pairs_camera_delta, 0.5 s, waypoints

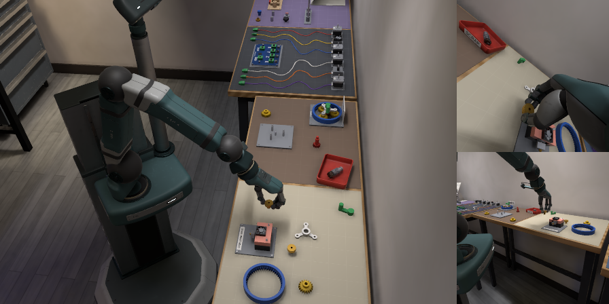R 125 154 1337, 5 73 68, 94 20 -29, 18, tips 15 27 124, 24 60 126, 7 61 125. Base. Camera 1117, -5 -73 -68

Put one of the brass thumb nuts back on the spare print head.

position x=-7 y=+33 z=-46 rotation rx=+0.4 ry=+4.3 rz=+4.1 grip=-15 thumb thumb_x=+1 thumb_y=+10 thumb_z=-2 index index_x=-1 index_y=-7 index_z=-2 middle middle_x=-1 middle_y=-3 middle_z=-1 | base forward=+0 left=+0 turn_left=+0.0
